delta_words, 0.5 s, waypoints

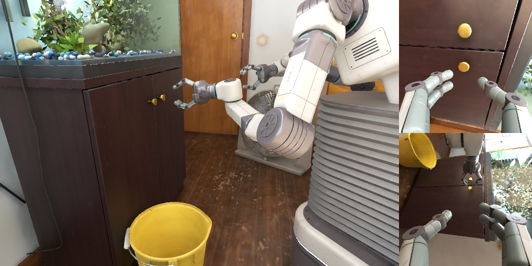R 215 150 1172, -89 21 -40, -19 -98 -8, 50, tips 0 -34 146, 12 33 147, -12 33 147. L -94 186 993, -91 15 39, -14 -99 6, 45, tips 0 31 145, 12 -31 147, -12 -31 147. Camera 852, 0 34 94, 100 1 0

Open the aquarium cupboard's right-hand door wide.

R open 1t500500500i500500500m500500500 L left 61 down 13 away 15 tipaway 0 close 17t500490500i500511500m500511500
